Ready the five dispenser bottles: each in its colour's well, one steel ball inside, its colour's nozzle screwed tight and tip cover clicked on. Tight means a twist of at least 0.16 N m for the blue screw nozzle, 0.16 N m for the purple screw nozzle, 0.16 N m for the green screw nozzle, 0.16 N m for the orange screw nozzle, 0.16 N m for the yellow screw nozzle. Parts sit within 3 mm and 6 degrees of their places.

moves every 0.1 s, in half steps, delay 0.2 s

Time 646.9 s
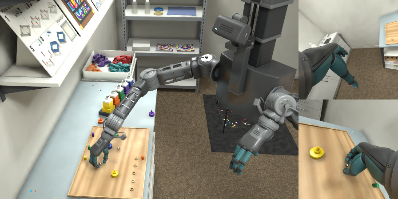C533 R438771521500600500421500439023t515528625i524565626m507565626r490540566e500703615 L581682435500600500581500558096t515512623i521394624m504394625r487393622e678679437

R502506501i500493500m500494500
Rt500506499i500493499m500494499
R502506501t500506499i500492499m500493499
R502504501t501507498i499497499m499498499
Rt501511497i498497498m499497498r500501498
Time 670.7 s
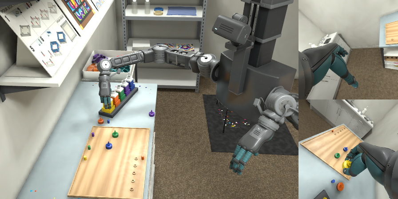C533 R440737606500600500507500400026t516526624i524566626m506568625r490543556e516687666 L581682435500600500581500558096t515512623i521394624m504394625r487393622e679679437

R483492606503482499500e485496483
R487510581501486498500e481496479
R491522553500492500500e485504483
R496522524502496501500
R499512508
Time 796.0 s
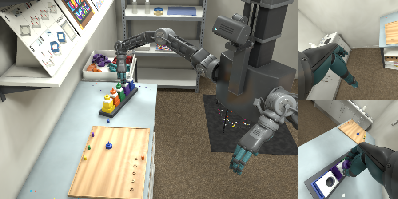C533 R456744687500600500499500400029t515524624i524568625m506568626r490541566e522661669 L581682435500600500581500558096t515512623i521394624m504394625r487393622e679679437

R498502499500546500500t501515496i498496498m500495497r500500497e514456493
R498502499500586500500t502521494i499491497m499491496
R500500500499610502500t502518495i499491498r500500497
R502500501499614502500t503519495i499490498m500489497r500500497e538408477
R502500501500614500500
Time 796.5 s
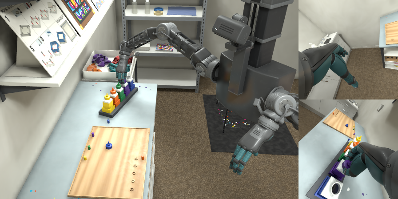C533 R456744686500600500458500409026t515526623i524567625m506567625r490541563e524653668 L581682435500600500581500558096t515512623i521394624m504394625r487393622e679679437

R499500502500612500500r500500497
R499500502502612501500
R499500502502612501500r500501497
R500502500502606501500
R502502501500602500500e540498530
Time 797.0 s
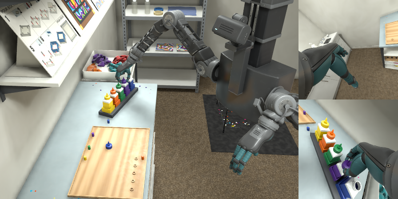C533 R456744687500600500401500489026t515526624i524567625m506567625r490541559e533633662 L581682435500600500581500558096t515512623i521394624m504394625r487393622e679679437

R502502501500602500500r500501499e524514532
R500502500500606500500
R500502500503578499500
R500502500503536499500
hold
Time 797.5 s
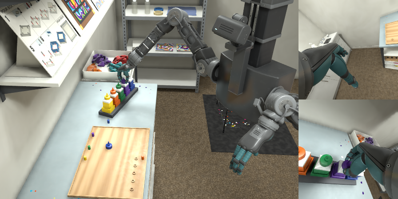C533 R456745686500600500432500573026t515526624i524567625m506567625r490542556e539632666 L581682435500600500581500558096t515512623i521394624m504394625r487393622e679679437

hold
R500502500500514500500
R500502500500528500500
R500502500500534500500
R500502500500534500500
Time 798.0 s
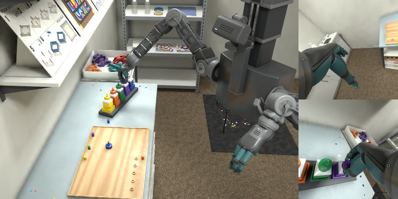C533 R456745686500600501443499582026t515526624i524567625m506567625r490542556e537633666 L581682435500600500581500558096t515512623i521394624m504394625r487393622e679679437

R502502501500534500500e482510492
R502502501500534500500
R502502501500534500500t506520495m499490496r500501499
R502502501498534499500
R502502501498534499500
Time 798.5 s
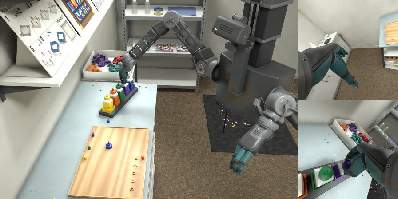C533 R456745686500600501470499595026t512526624i524566625m507567626r490542556e533636664 L581682435500600500581500558096t515512623i521394624m504394625r487393622e679679437

R502502501500534500500t508520495
R502502501501526498500
R502502501501518498500t511520494
R500502500500514500500
R500502500500512500500
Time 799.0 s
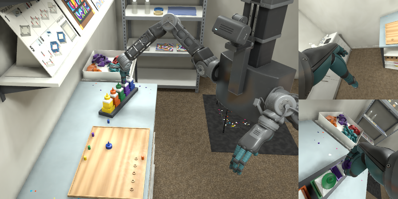C533 R456745686500600501495499600026t511525624i525566625m506567625r490543555e530640664 L581682435500600500581500558096t515512623i521394624m504394625r487393622e679679437

R498500499500512500500
R497500501500512500500t511520495i497490497
R497500501499512502500
R497500501499512502500
R497500501500512500500
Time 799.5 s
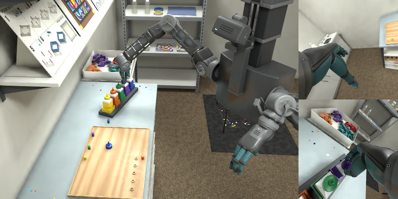C533 R457745686501600500506500600026t512526624i524567625m506566625r490543555e528641664 L581682435500600500581500558096t515512623i521394624m504394625r487393622e679679437

R497502501502512501500t513520494m500492497
R497502501502514501500e490504493
R497500501500514500500
R496500500500512500500
R497500501500512500500
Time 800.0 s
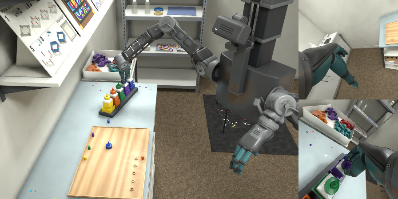C533 R457745686500600501516499599026t512526624i524567625m506565625r490543555e527643664 L581682435500600500581500558096t515512623i521394624m504394625r487393622e679679437

R497500501499512502500
R497502501501514503500
R497502501502514501500
R497500501500512500500
hold
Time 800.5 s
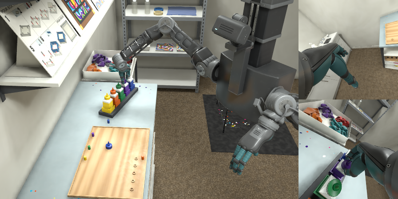C533 R457745686500600501526499597026t512526624i524567625m506565625r490543555e525644664 L581682435500600500581500558096t515512623i521394624m504394625r487393622e679679437

hold
Rt507516496i498492498m500494498
Rt503505499i499497499m500498499
R498498499t500499500i500501500m500501500
R498492499t500497500i500503500m500503500
R500470500t500495500i500505500m500505500
R499444497t500489500i500512500m500513500r500498504
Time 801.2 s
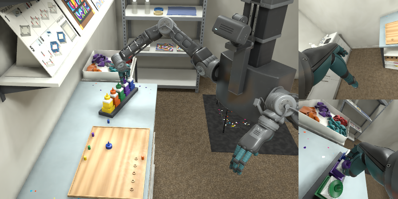C533 R457745686500600500530499596029t516523624i524568625m506567625r490543555e525645664 L581682435500600500581500558096t515512623i521394624m504394625r487393622e679679437

R498426480500492500500t499492500i500509500m500510500r500497506
R495422456500480500500r500497507e526448480
R493444434500470500500r500499506
R491474423501464498500r500500504
R492494416501462498500
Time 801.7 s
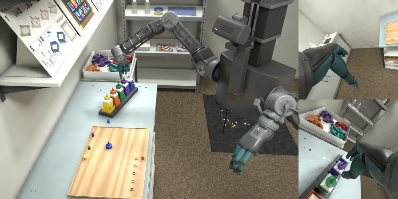C533 R456729680500600501521500598050t515514624i524579625m506579625r490540562e529637662 L581682435500600500581500558096t515512623i521394624m504394625r487393622e679679437

R492498416500462500500r500500501
R491500418498462499500r500500501
R489502417498460499500e500486485
R489502417500460500500e498494490
R492502416500462500500e498510510
